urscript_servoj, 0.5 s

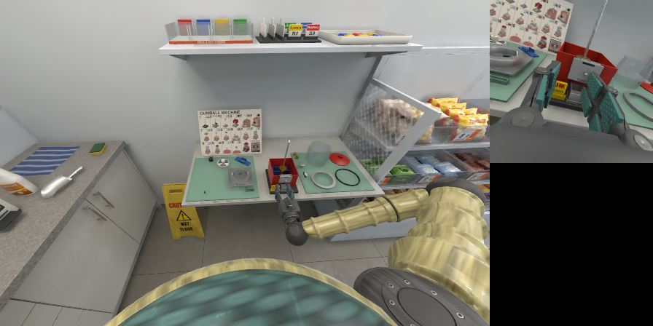R joints 64 69 62 137 -42 90 115, 565 -324 95, 98 -19 -11, -19 -98 0, 46. Torso joints 769. Base. Head -14 44. Camera 129 -21 761, 70 -17 -69, -24 -97 0
servoj([1.1118, 1.2063, 1.0853, 2.3927, -0.7324, 1.5722, 2.0049])
rq_move(150)
set_torso([0.769])
set_base([0.000, 0.000, 0.0000])
set_head([-0.2421, 0.7682])

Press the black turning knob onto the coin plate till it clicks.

servoj([1.2479, 0.9701, 1.3202, 2.3599, 0.0854, 1.5287, 1.8023])
rq_move(156)
set_base([0.000, 0.000, -0.0003])
